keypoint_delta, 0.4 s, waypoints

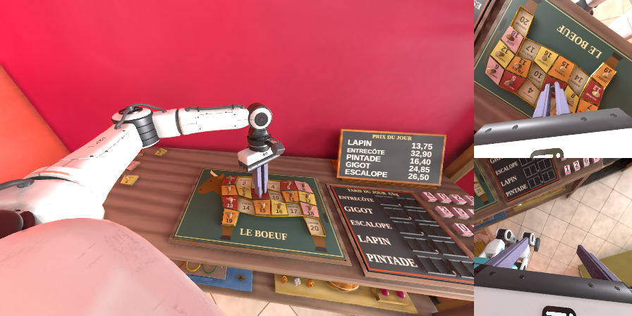R 465 199 -96, 0 100 0, 81 0 -59, 128. L 82 428 368, 10 99 -14, -82 0 -58, 11. Base. Head 36 38. Camera 468, 0 62 79, 100 0 0

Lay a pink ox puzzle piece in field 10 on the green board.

L500496500486500490514500509 B500500500 E499500
